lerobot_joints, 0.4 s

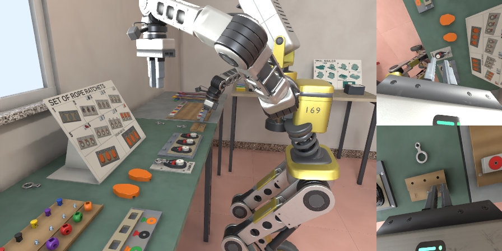R joints 109 69 -118 132 -111 67 -117, 397 -246 40, 37 4 -93, 8 -100 -1, 10. L joints 153 53 -127 90 -56 108 94, 390 330 313, 0 0 -100, 90 -44 0, 18. Torso joints 287. Base. Camera 89 1001 425, 28 -91 -31, -96 -29 0
{"right_j1.pos": 109.2, "right_j2.pos": 68.8, "right_j3.pos": -117.8, "right_j4.pos": 132.3, "right_j5.pos": -111.2, "right_j6.pos": 66.9, "right_j7.pos": -116.6, "right_grip.pos": 10, "left_j1.pos": 152.7, "left_j2.pos": 53.5, "left_j3.pos": -126.5, "left_j4.pos": 90.2, "left_j5.pos": -56.4, "left_j6.pos": 107.6, "left_j7.pos": 94.1, "left_grip.pos": 16, "t1.pos": 287.4, "forward.pos": 0.0, "left.pos": 0.0, "turn_left.pos": 0.0}

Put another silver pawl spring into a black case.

{"right_j1.pos": 107.0, "right_j2.pos": 68.0, "right_j3.pos": -118.6, "right_j4.pos": 131.7, "right_j5.pos": -114.3, "right_j6.pos": 65.3, "right_j7.pos": -115.8, "right_grip.pos": 12, "left_j1.pos": 152.7, "left_j2.pos": 53.5, "left_j3.pos": -126.5, "left_j4.pos": 90.2, "left_j5.pos": -56.4, "left_j6.pos": 107.6, "left_j7.pos": 94.1, "left_grip.pos": 16, "t1.pos": 287.5, "forward.pos": 0.0, "left.pos": 0.0, "turn_left.pos": 0.0}
